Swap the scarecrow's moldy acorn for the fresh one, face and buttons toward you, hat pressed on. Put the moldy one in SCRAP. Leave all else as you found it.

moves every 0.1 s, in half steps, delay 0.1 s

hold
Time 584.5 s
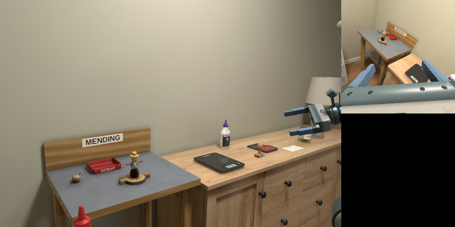C510 R607557491409528531518460590110e704554398

Re509506506
Re522516516
Re529522523
hold
hold
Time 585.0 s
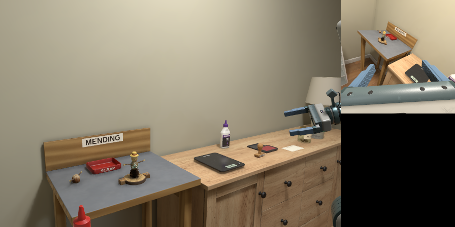C510 R607557491409528531518460590110e707557400

hold
B500500505
B500500517
B500500535
B500500552
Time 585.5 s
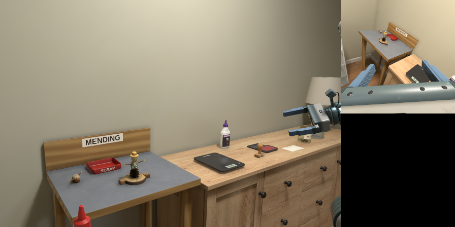C510 R605557490408528528516460590110e708558402

R498500500 B500500564
B500500570
R498500500 B500500572
B500500571
B500500565
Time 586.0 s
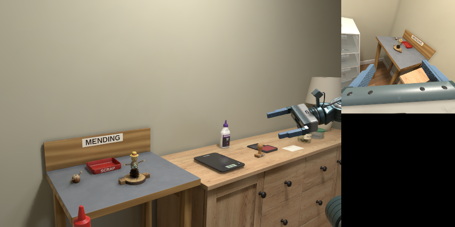C510 R588557479404528506494460591110e709558417

B500500553
B500500538
B500500521
R502500502 B503500506
B513500499
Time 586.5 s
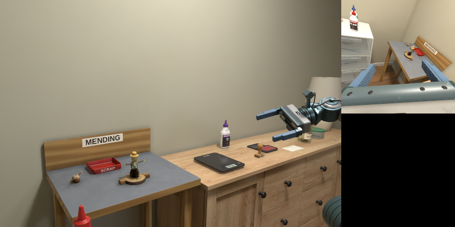C510 R579557470404528492481460590110e708557428

B528500498
B543500499
B554500499
B560500499
B563500500
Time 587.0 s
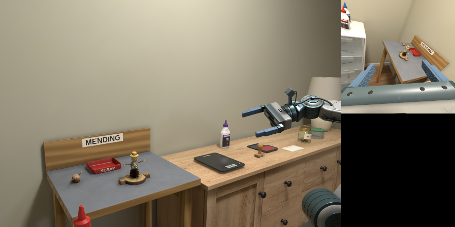C510 R567557485404528493481460590110e698558440

B562500500
B556500500
B547500500
B534500500
B520500500
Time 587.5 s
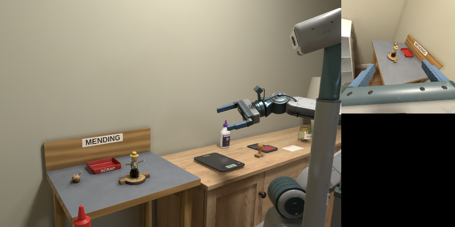C510 R548557507404528492481460590110e678557463

hold
hold
hold
hold
hold
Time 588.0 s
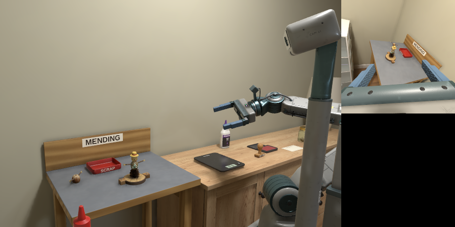C510 R546557509404528492481460590110e675558466

hold
R500498500
R500492500e500492500
R500482500e500480500
R500470500e500470500
R500462500e500462500
R500452500e498456500
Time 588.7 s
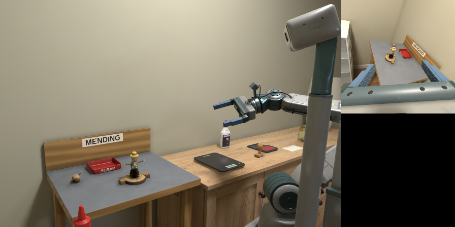C510 R546553509404528492481460590110e675554466

R500444500e496452497
R500450500e498454498
R500456500e500456500
R500458500e502458502
R500456500e500456502
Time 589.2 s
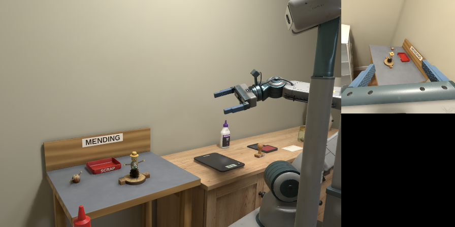C510 R546540509404528493481460590110e674542466

R500456500e500456500
R500458500e500456500
R500458500e500456500
R500454500e500456500
R500456500e500456500
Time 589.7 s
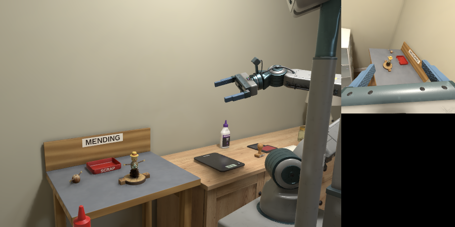C510 R546529509404528492481460590110e674531466

R500456500e500456500
R500456502e500456500
R500456500e500456500
R500458500e500456500
R500456500e500456500
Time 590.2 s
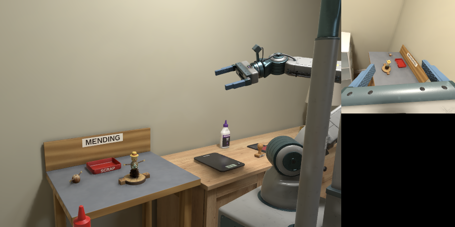C510 R546517509404528492481460590110e674519466

R500458500e500458502
R498456500e500456502
R500456500e500456500
R500456500e500456500
R500460500e502458500
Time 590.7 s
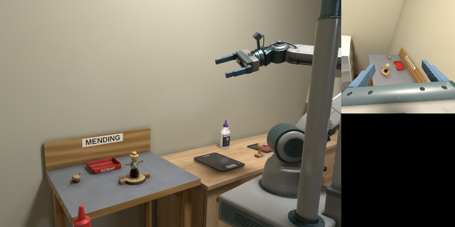C510 R546506509404528492481460590110e674508466

R500468500e504462503
R500480500e504472503
R500490500
hold
hold
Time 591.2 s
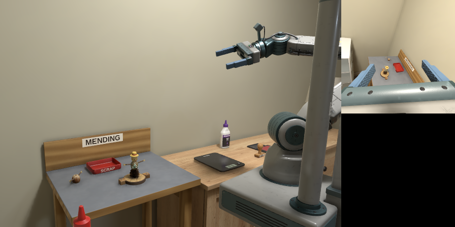C510 R546499509404528492481460590110e675500466

hold
R486510500495502491500e476470484
R470524499493504483494e449438467
R442540497492506476500e417412462
R424552496490506474495e397404471
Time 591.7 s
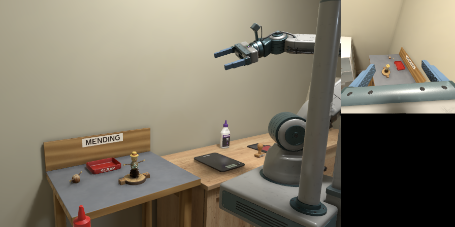C510 R544502509406533493480463591104e670494463

R411564498488506474500e390410492
R405568497488508472495e391422513
R405570497489510470500
R408570495489512470493
R408572493489512470500
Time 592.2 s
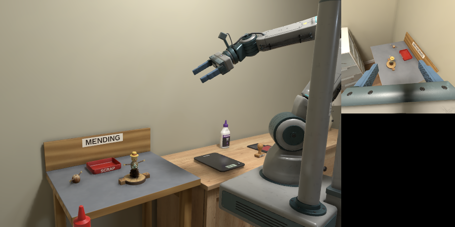C510 R522518508416555494479478595094e642472462

R410572493491512468497
R412574494491514468500
R414576492493516470496
R416578490493514470500
R416578490494514473496
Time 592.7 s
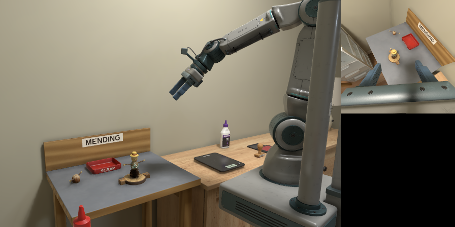C510 R499538507435576497487492599080e608462466

R419582487494514475500
R424584483496514477497
R428586482498514477500
R432588483497512479495e383530499
R436588481e391534486
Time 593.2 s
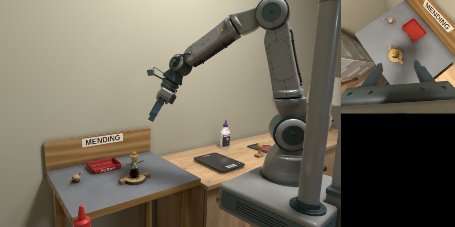C510 R479559503454589500498499600073e576464471

R442580482e408534483
R458560487
R473538494500500500500
R488518498
R496504499500500500497
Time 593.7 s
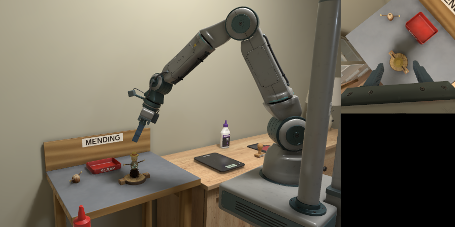C510 R466578499459591500501500600068e554472469

R500498500500500500497
hold
hold
hold
R498514500500500502495
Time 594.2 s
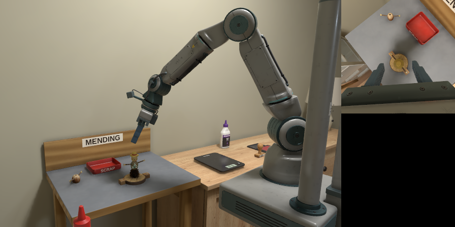C510 R465578499459591500501500600065e554473469

R496528499500500500483
R492546501500500500500
R490552498
R494552501
R496542499
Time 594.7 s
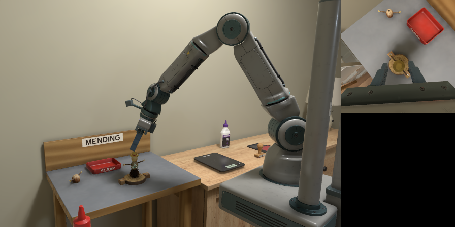C510 R464588499459591500501500600048e549475471

R498530500
R500522500
hold
hold
hold
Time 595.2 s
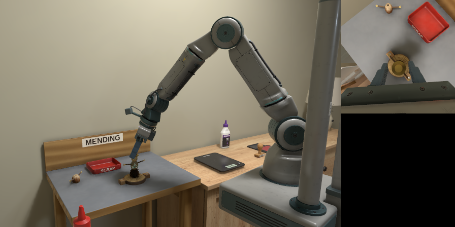C510 R463594499459591500501500600048e545478473

hold
R500500502
R500500502500500500460
R500500502500500500460
R502500500500500500460
R502500500500500500490
R502498500500500500490
R502488500500500500490
